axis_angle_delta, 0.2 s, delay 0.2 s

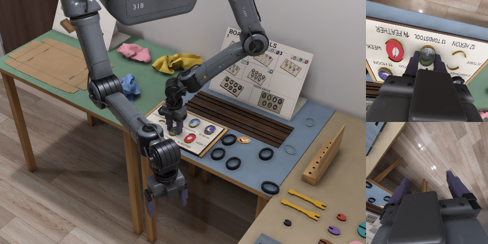R 537 -183 247, 0 0 -100, 0 -100 0, 94. L -11 90 28, 0 0 -100, -87 -49 0, 39. Base. Camera 1437 -554 1361, -70 33 -63, 43 90 0

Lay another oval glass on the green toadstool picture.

right position: 0.0 0.0 0.0
left position: 0.0 0.0 0.0; rotation: 0.88 0.39 -0.28 0.1; gripper: 5.4
